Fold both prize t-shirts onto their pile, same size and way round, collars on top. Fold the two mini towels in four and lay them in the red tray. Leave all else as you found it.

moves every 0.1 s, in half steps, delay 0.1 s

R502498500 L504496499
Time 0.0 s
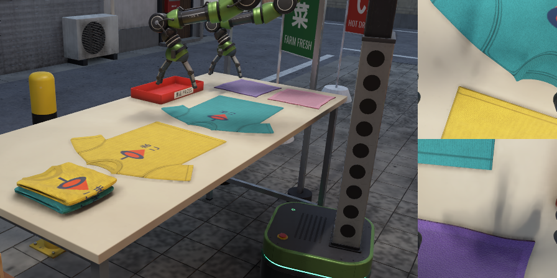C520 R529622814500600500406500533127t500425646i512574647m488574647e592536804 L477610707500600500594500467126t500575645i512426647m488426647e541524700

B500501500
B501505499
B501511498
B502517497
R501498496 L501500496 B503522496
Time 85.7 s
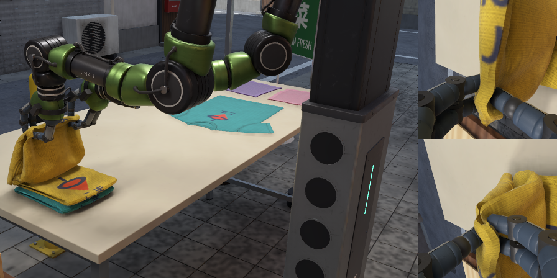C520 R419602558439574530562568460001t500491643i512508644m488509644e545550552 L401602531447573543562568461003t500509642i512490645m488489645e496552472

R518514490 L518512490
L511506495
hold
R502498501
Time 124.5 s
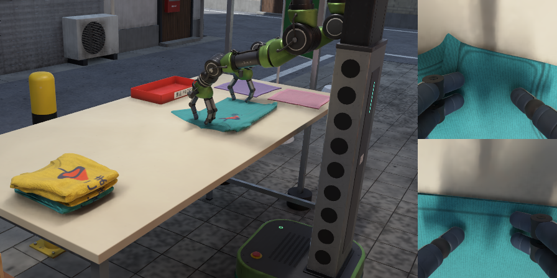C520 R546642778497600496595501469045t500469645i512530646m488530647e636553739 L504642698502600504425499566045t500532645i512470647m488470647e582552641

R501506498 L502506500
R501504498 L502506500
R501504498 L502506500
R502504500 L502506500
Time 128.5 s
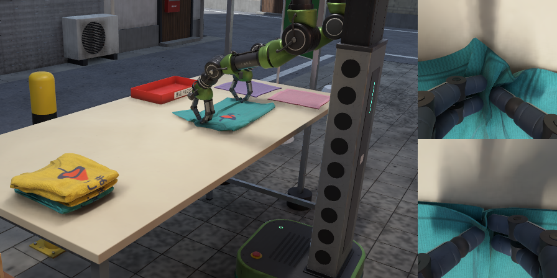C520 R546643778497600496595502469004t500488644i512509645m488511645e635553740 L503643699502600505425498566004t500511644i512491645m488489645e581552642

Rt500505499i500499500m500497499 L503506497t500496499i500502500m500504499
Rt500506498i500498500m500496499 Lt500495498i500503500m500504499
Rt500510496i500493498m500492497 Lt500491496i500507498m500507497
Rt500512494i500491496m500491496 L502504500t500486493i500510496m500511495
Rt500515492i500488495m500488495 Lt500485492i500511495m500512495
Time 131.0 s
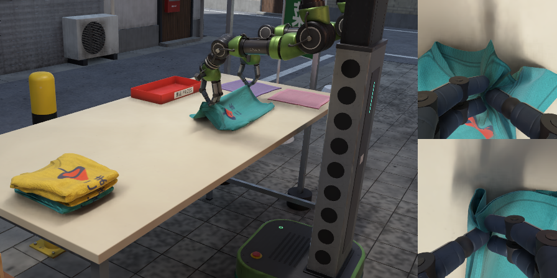C520 R555622773500600494596498472000t500493643i512506644m488506644e647550733 L512622694506600502428503570000t500507642i512493644m488494644e593549634

R535456482496498493500 L533456482496502493500
R535456482496498493500 L535456482496502493500
R535458482496498493500 L535456482496502493500
R535458482494498493500 L537458481496504493500
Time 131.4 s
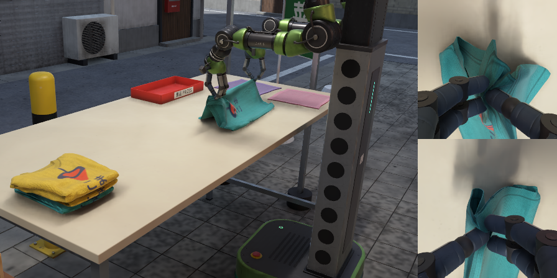C520 R560615770504600492596494473000t500493643i512506644m488506644e651549732 L517616691509600500429506570000t500507642i512493644m488494644e596548632

R536460479494498491500 L536460479496504491500
R538462479494498491500 L538462479496504491500
R540464478493496489500 L538464479493502489500
R540464478493496489500 L538464479493502489500
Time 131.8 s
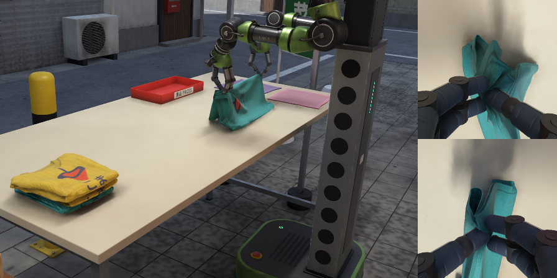C520 R567608766509599489596488475000t500493643i512506644m488506644e655547729 L524608687515599497431512572000t500507642i512493644m488494644e601546629

R538464479493496489500 L538464479493502489500
R540468478493498489500 L540468478495502489500
R540472478493498489500 L542472478493502487500
R542476478493498487500 L542476478493502487500
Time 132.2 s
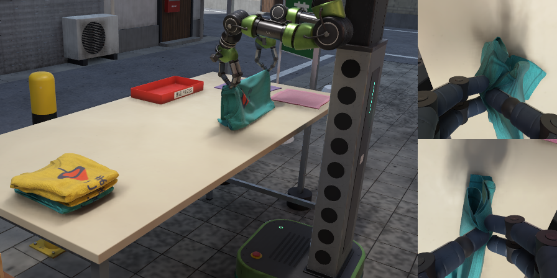C520 R573603763515598486596482477000t500493643i512506644m488506644e658546728 L530603684520598494433518572000t500507642i512493644m488494644e603545628

R542478478493498487500 L542478478493502487500
R542482478493498487500 L540482478493502487500
R538492479493500487500 L538492479493502487500
R536504479491500488500 L538504479493502487500
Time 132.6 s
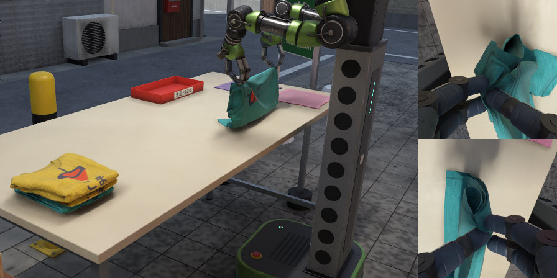C520 R581599759522596482594474479000t500493643i512506644m488506644e661544726 L538599680528596489435527572000t500507642i512493644m488494644e606543625

R533518482491500488500 L535516482493500487500
R529526485493500487500 L529524485493500487500
R524532488495500489500 L522532489493500489500
R518532490496500491500 L519534492496500491500
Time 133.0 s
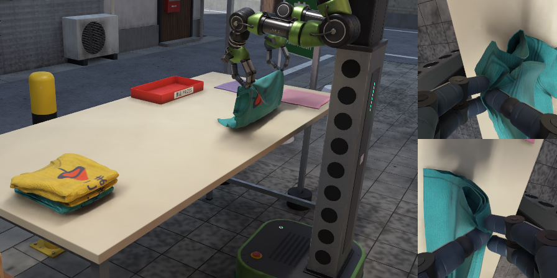C520 R586602756529593478592467480000t500493643i512506644m488506644e662544725 L543602677534593486438533571000t500507642i512493644m488494644e607542624

R511524493 L511524495
L505512497
hold
hold
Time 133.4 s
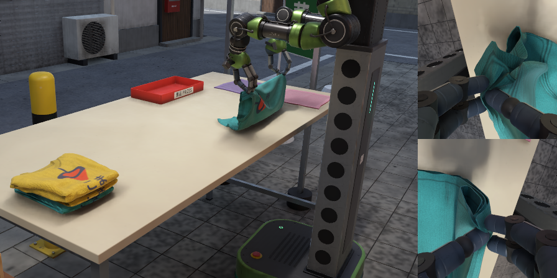C520 R587606755531592476591464481000t500493643i512506644m488506644e662544725 L545606676537592485439536570000t500507642i512493644m488494644e607542624

hold
hold
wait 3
R491500506500500502500 L491502506500500502500
R480502511501500504500 L480504511501500504500
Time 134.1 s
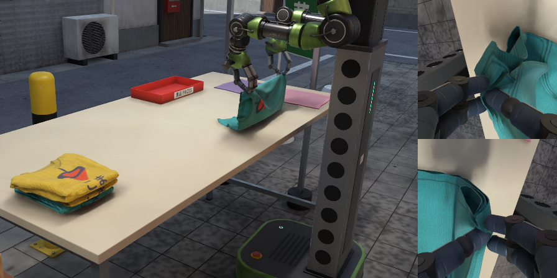C520 R587606755531592477591464481000t500493643i512506644m488506644e662544725 L545606676536592485439536570000t500507642i512493644m488494644e607542624

R471504517501500506500 L471504517501500506500
R467506518503500505500 L467506518503500505500
R466508520503500505500 L465508518504500507500
R465510518504500507500 L465510518504500507500
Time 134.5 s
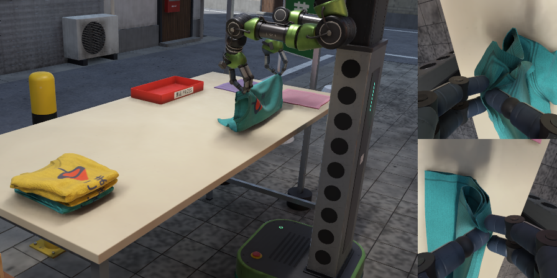C520 R583607758529593477592467480000t500493643i512506644m488506644e660545726 L540607679534593486438533571000t500507642i512493644m488494644e604544626

R465512518504500507500 L465510518504500507500
R465512518504500507500 L463512519504500507500
R464514521504500507500 L463514519504500507500
R464516521504500507500 L464518521504500507500
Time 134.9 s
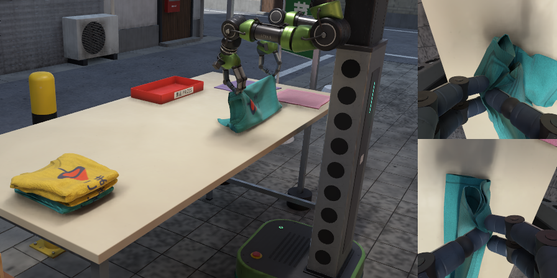C520 R577609761525595479593471480000t500493643i512506644m488506644e656547728 L534609682530595488436529571000t500507642i512493644m488494644e601546628

R464522521 L464520521
R463524519 L464524521
R463526519 L463526519
R463528519 L463528519
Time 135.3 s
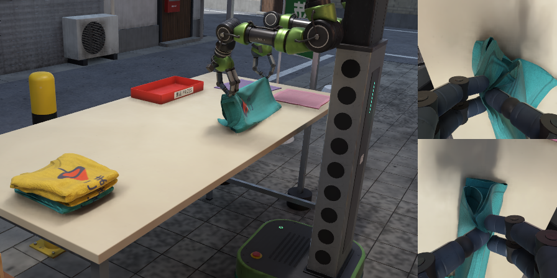C520 R570612764523595481594473479000t500493643i512506644m488506644e651549731 L528613685528595489436527572000t500507642i512493644m488494644e597548632

R464528521 L463530519
R466530520 L465530518
R467532518 L465532518
R467534518 L467532518
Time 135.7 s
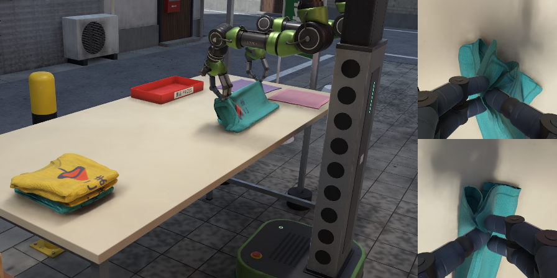C520 R563618768523595481594473479000t500493643i512506644m488506644e643551735 L521618689528595489436527572000t500507642i512493644m488494644e589550637

R467534518 L469534518500498500500
R469534518502502500500 L469534518
R469534518 L469534516
R471534515 L469534516
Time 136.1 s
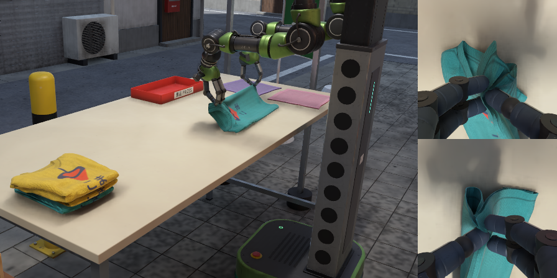C520 R558624771523595481594473479000t500493643i512506644m488506644e637552738 L515624692528595489435527571000t500507642i512493644m488494644e583552641

R471532515500502500500 L471534515500500500500
R473532515 L473534515498500499500
R473532515498500499500 L475532514498498499500
R473532515499500496500 L475532514498498499500
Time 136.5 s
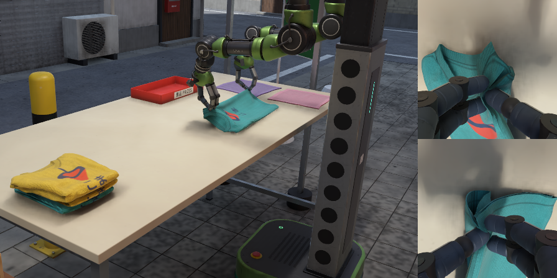C520 R553629774523595480594472478000t500493643i512506644m488506644e632553741 L511630695529595489435528571000t500507642i512493644m488494644e579553644

R475532514 L477532514
R476530512500502498500 L474530512500500498500
R478530511 L476530512500500498500
R480528511498500499500 L478528511500500498500
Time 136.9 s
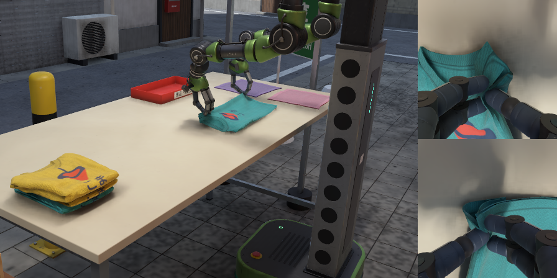C520 R549635776525595480593470478000t500493643i512506644m488506644e625553744 L506635697530595488435530570000t500507642i512493644m488494644e572553647

R478528513 L480528511498500499500
R482524510499500496500 L482524510498500499500
R487516507500500498500 L487516507
hold
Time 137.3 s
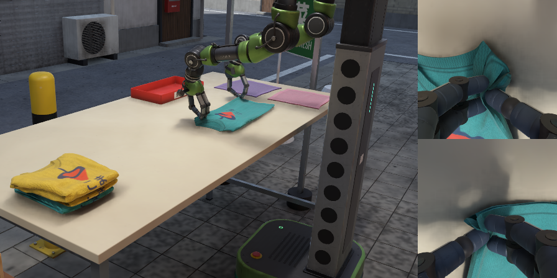C520 R545640778527594478592469478000t500493643i512506644m488506644e619553748 L503640699532594487436532570000t500507642i512493644m488494644e566553651

hold
hold
hold
hold
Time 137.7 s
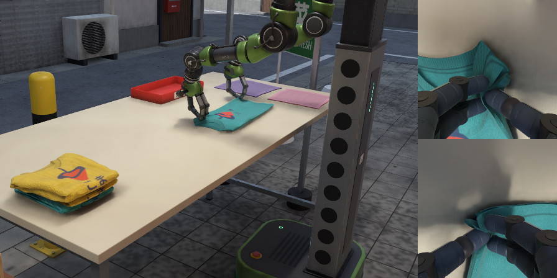C520 R545640778527594478592469478000t500493643i512506644m488506644e618553748 L502641699532594487436532570000t500507642i512493644m488494644e565553652

hold
hold
R502500500
hold
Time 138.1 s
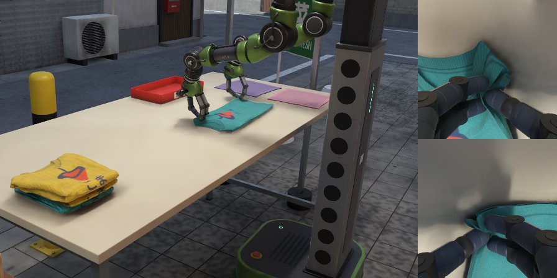C520 R545640778527594479592469478000t500493643i512506644m488506644e618553748 L502641699531594487436531570000t500507642i512493644m488494644e565553652

hold
Rt500513493i500490495m500490495 L500498500t500488494i500510496m500509496
R500498500t500505498i500498499m500498499 Lt500497499i500503499m500502499
R498496500t500492502i500509502m500509502 L499496502t500509503i500492502m500491502
R496496501t500490503i500509502m500509502 L497496503t500510503i500491502m500490502
R496494501t500482503i500516502m500517502 L497494503t500518503i500484502m500483502
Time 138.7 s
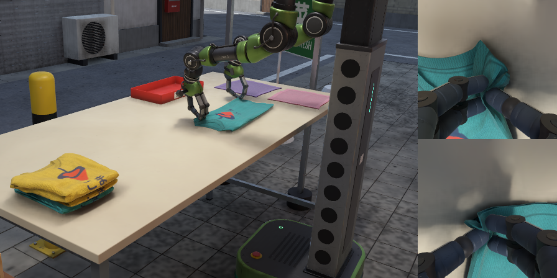C520 R544640778527594478592469478003t500490643i512510645m488510645e617553749 L502640699531594487436532570003t500510644i512490645m488490645e565553652

R497494503t500493502i500506501m500506501 L497494503t500507501i500494501m500493501
R497490503t500490500i500510500m500510500 L498492500t500510500i500490500m500491500
R497488503t500497500i500504500m500503500 L496488501t500503500i500496500m500497500
R497478503t500492500i500508500m500508500 L498478500t500507500i500492500m500493500
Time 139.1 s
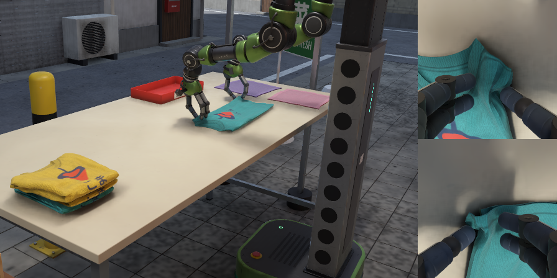C520 R544639779527594478592469478027t500477646i512521647m488521647e617553749 L501639700531594487436531570028t500523645i512478647m488478646e564553652

R498466500t500497500i500504500m500504500 L498466500t500504500i500496500m500496500
R502448500t500493500i500507500m500507500 L502450500t500506500i500494500m500493500
R503440497 L504440499
R505452497 L504452499t500503500
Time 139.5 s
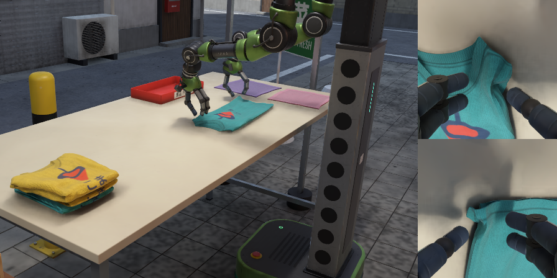C520 R543633779527594479593469478041t500471646i512528647m488528647e619553748 L500633700531594487435531570040t500529645i512472647m488472647e566553651

R503472497 L504472499
Li500499500
hold
hold
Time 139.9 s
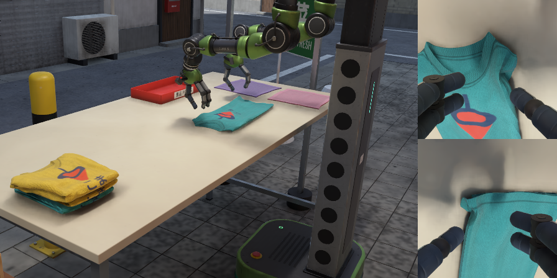C520 R543628779527594479592469478045t500468646i512530647m488530647e619553747 L501629700531594487435531570044t500531645i512470647m488470647e567553651

hold
L501498498
L503498497
hold
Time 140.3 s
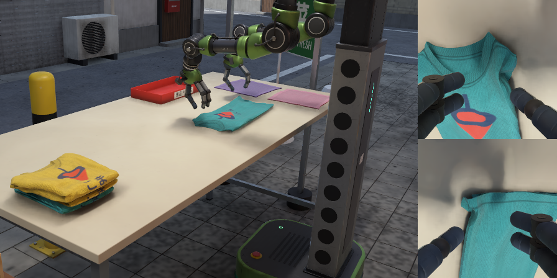C520 R543628779527594478592469478046t500468646i512530647m488530647e619553747 L501629700531594487436531570044t500531645i512470647m488470647e567553651

hold
hold
R495494487498488500500i500501500m500501500 L518494506502512501500t500501500i500499500m500499500
R490488474499476502500t500499500m500502500 L534488513505524503500t500502500i500498500
R485484460499466504500 L550484519505534505500
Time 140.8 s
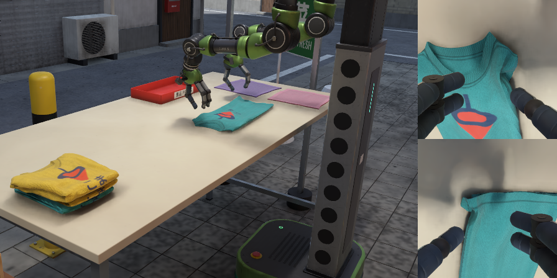C520 R543628779527594479593468480046t500468646i512531647m488530647e619553747 L501629700531594487436531570045t500531645i512470647m488469647e567553651

R483482455497462505500t500498500i500502500m500502500 L554482520506536507500t500502500m500498500
R483482453497460505500 L558484521508538506500i500499500
R483484453497460507500t500498500i500502500 L556484522508538506500i500498500m500498500
R481486453497458507500m500501500 L558486521508540506500t500501500
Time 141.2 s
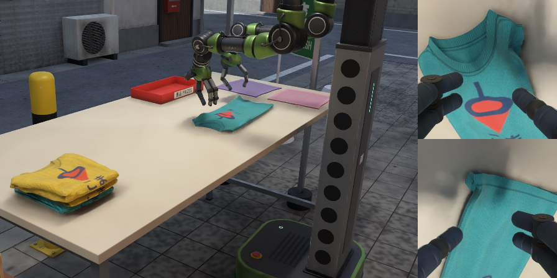C520 R540626772529594483596470500049t500467646i512532647m488532647e619553747 L510626704525596484451527583048t500533645i512468647m488468647e573553647

R481486453496458507500i500502500m500502500 L559486523508540508500t500502500m500498500
R480486451496458509500t500499500i500501500 L563486522510542508500
R482486451496458509500t500499500i500502500 L563486524510542508500i500499500
R482488449496456511500i500501500m500501500 L563486524510542508500
